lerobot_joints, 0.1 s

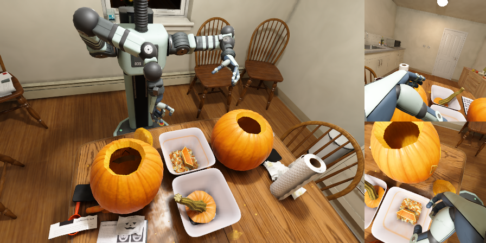R joints 136 7 58 94 52 -23 119, 544 16 266, 54 62 -57, -13 -61 -78, 28, tips 13 12 91, 13 67 92, 5 36 62, -8 33 55. L joints 151 92 69 131 55 6 7, 468 276 399, 49 -76 -43, -86 -51 -9, 81, tips 13 10 103, 18 -89 104, 3 -89 105, -11 -90 102. Torso joints 677. Camera 1037 -161 843, -60 30 -74, 31 94 13
{"right_j1.pos": 135.5, "right_j2.pos": 6.8, "right_j3.pos": 57.9, "right_j4.pos": 93.8, "right_j5.pos": 51.6, "right_j6.pos": -22.9, "right_j7.pos": 119.0, "right_grip.pos": 34, "right_thumb_x.pos": 13.5, "right_thumb_y.pos": 11.5, "right_thumb_z.pos": 90.6, "right_index_x.pos": 13.4, "right_index_y.pos": 66.9, "right_index_z.pos": 91.5, "right_middle_x.pos": 5.3, "right_middle_y.pos": 36.4, "right_middle_z.pos": 62.0, "right_ring_x.pos": -8.5, "right_ring_y.pos": 33.4, "right_ring_z.pos": 55.2, "left_j1.pos": 151.1, "left_j2.pos": 91.9, "left_j3.pos": 68.9, "left_j4.pos": 131.3, "left_j5.pos": 54.7, "left_j6.pos": 5.9, "left_j7.pos": 6.8, "left_grip.pos": 100, "left_thumb_x.pos": 12.6, "left_thumb_y.pos": 10.4, "left_thumb_z.pos": 103.3, "left_index_x.pos": 17.7, "left_index_y.pos": -89.0, "left_index_z.pos": 104.3, "left_middle_x.pos": 3.2, "left_middle_y.pos": -89.1, "left_middle_z.pos": 105.4, "left_ring_x.pos": -10.6, "left_ring_y.pos": -90.1, "left_ring_z.pos": 102.1, "t1.pos": 676.7}

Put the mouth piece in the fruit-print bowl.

{"done": true}
